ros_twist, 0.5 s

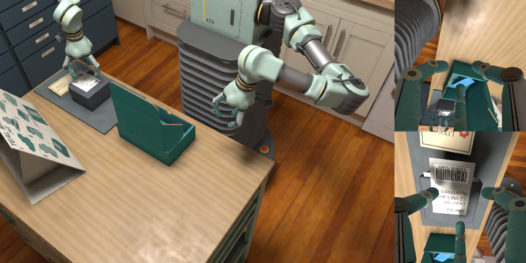R 472 -355 123, 0 1 -100, -92 39 0, 77, tips 0 -47 147, 40 23 146, -40 23 147. L 409 236 182, 9 -24 -97, 65 75 -13, 44, tips 0 30 146, 26 -15 147, -26 -15 146. Base. Camera 1082 609 1031, -51 -38 -77, -58 81 -1

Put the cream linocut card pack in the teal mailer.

right_twist: {linear: {x: 0.062, y: -0.180, z: -0.001}, angular: {x: 0.01, y: -0.01, z: -1.21}}
right_gripper: {position: 0.077}
right_thumb: {thumb_x: 0.000, thumb_y: 0.000, thumb_z: 0.000}
right_index: {index_x: 0.000, index_y: 0.000, index_z: 0.000}
right_middle: {middle_x: 0.000, middle_y: 0.000, middle_z: 0.000}
left_twist: {linear: {x: 0.000, y: -0.001, z: 0.000}, angular: {x: 0.00, y: 0.00, z: 0.00}}
left_gripper: {position: 0.045}
left_thumb: {thumb_x: 0.000, thumb_y: 0.000, thumb_z: 0.000}
left_index: {index_x: 0.000, index_y: 0.000, index_z: 0.000}
left_middle: {middle_x: 0.000, middle_y: 0.000, middle_z: 0.000}
cmd_vel: {linear: {x: 0.000, y: 0.000}, angular: {z: 0.000}}
